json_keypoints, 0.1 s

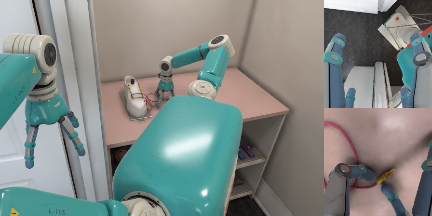R 317 -603 -1, 1 0 -100, -100 1 -1, 20, tips 0 -17 111, 97 0 108, 0 17 111, -94 0 110. L 282 191 353, -1 0 -100, 0 -100 0, 126, tips 0 73 123, 73 0 123, 0 -73 123, -73 0 123. Base. Camera -97 507 761, 30 -77 -57, -92 -39 5
{"right": {"points": [316.5, -603.5, 118.9, 337.4, -603.3, -1.0, 297.6, -602.7, -1.3], "thumb": [0.0, -16.6, 110.9], "index": [96.6, 0.0, 108.2], "middle": [0.0, 16.5, 110.6], "ring": [-94.2, 0.0, 110.4]}, "left": {"points": [282.8, 191.2, 473.4, 281.8, 117.6, 353.7, 281.8, 263.7, 353.1], "thumb": [0.0, 72.7, 123.1], "index": [72.8, 0.0, 123.1], "middle": [0.0, -72.8, 123.1], "ring": [-72.8, 0.0, 123.1]}, "base": [0.0, 0.0, 0.000]}

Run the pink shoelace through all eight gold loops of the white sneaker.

{"right": {"points": [315.8, -602.9, 118.6, 334.2, -602.5, -1.3, 298.9, -601.9, -1.5], "thumb": [0.0, -13.1, 110.9], "index": [96.3, 0.0, 108.1], "middle": [0.0, 13.5, 110.6], "ring": [-96.9, 0.0, 107.7]}, "left": {"points": [282.7, 190.9, 473.4, 281.7, 117.4, 353.7, 281.7, 263.5, 353.1]}, "base": [-0.2, 0.0, 0.000]}
